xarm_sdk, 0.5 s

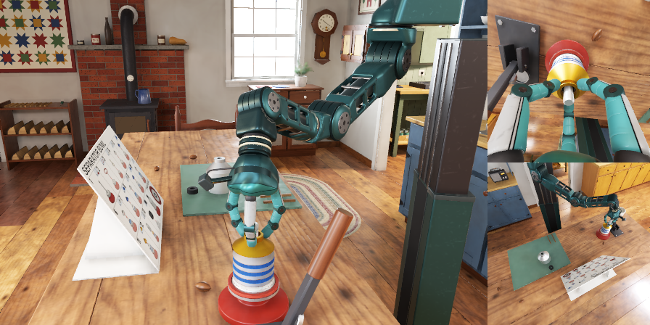R 390 546 168, 0 -3 -100, 1 -100 3, 31, tips 0 -24 152, 21 12 152, -21 12 152. Base. Camera 299 1207 525, 16 -94 -31, -99 -17 0
arm.set_servo_cartesian([389.8, 545.5, 167.5, 178.1, 0.2, 0.6])
arm.set_gripper_position(179)
arm.move_thumb(0.0, -23.6, 152.0)
arm.move_index(20.7, 12.0, 152.0)
arm.move_middle(-20.8, 12.0, 152.0)
base.move(0.0, 0.0, 0.0)

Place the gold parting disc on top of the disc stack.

arm.set_servo_cartesian([389.9, 545.8, 160.3, 178.2, 0.2, 0.6])
arm.set_gripper_position(96)
arm.move_thumb(0.0, -17.6, 150.0)
arm.move_index(13.7, 6.5, 149.1)
arm.move_middle(-14.3, 7.5, 149.4)
